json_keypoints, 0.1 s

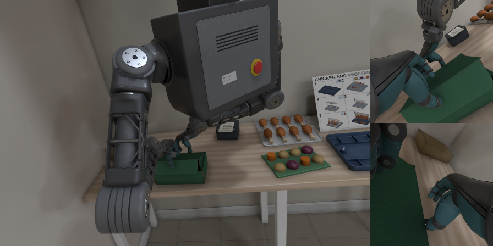R 356 -6 57, 8 1 -100, 97 23 8, 52, tips 13 13 124, 24 80 125, 6 80 125, -10 40 66. L 255 102 124, 21 -22 -95, -63 71 -30, 53, tips 14 -10 125, 21 -73 125, 4 -82 125, -13 -75 121. Base. Camera -523 441 680, 79 -44 -42, -55 -82 -18
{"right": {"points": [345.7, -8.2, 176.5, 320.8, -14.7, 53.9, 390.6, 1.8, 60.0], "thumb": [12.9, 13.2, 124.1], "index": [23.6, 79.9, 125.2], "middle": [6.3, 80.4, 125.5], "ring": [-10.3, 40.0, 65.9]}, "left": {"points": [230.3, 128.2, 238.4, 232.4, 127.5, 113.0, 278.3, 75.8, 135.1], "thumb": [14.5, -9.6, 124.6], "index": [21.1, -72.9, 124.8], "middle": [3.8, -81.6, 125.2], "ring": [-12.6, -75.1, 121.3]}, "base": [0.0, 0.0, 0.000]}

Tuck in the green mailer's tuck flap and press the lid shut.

{"right": {"points": [344.8, -7.6, 176.5, 319.3, -14.2, 53.8, 390.6, 2.5, 60.1], "thumb": [15.7, 11.6, 124.9], "index": [23.6, 79.6, 125.2], "ring": [-10.3, 40.0, 66.0]}, "left": {"points": [224.2, 134.9, 230.1, 240.1, 118.2, 108.8, 274.9, 78.4, 132.7], "thumb": [15.2, -16.4, 124.5], "index": [21.1, -73.1, 124.6], "middle": [3.8, -81.3, 124.5], "ring": [-12.6, -75.4, 121.3]}, "base": [0.1, 0.0, 0.000]}
